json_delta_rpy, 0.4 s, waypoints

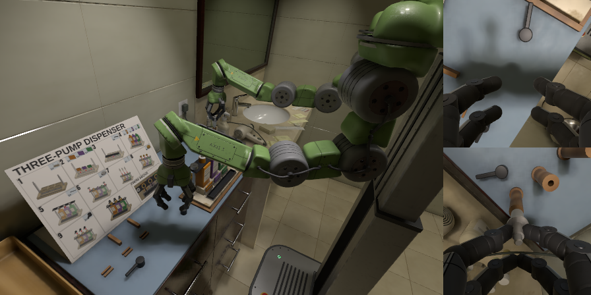R 679 -185 169, 13 -11 -99, 64 77 0, 6, tips 18 -10 146, 18 12 146, -18 5 146, -18 -5 146. L 481 386 133, 0 0 -100, -90 -44 -1, 33, tips 19 24 146, 18 -24 147, -18 -25 146, -18 24 146. Base. Camera 150 773 650, 37 -77 -52, -87 -48 8

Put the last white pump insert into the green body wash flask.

{"right": {"position": {"x": 0.4, "y": -0.4, "z": 53.2}, "rotation": {"roll": 0.7, "pitch": 0.2, "yaw": 0.6}, "grip": 0.00, "thumb": {"thumb_x": 0.0, "thumb_y": 16.9, "thumb_z": -8.7}, "index": {"index_x": 0.0, "index_y": -23.8, "index_z": -11.8}, "middle": {"middle_x": 0.0, "middle_y": -21.1, "middle_z": -12.5}, "ring": {"ring_x": 0.0, "ring_y": 21.8, "ring_z": -12.8}}, "left": {"position": {"x": -0.2, "y": 0.4, "z": -0.1}, "thumb": {"thumb_x": 0.0, "thumb_y": 0.3, "thumb_z": 0.3}, "index": {"index_x": 0.0, "index_y": -0.4, "index_z": -0.1}, "middle": {"middle_x": 0.0, "middle_y": -0.1, "middle_z": -0.1}, "ring": {"ring_x": 0.0, "ring_y": -0.4, "ring_z": 0.0}}, "base": {"forward": 0.0, "left": 0.1, "turn_left": 0.0}}
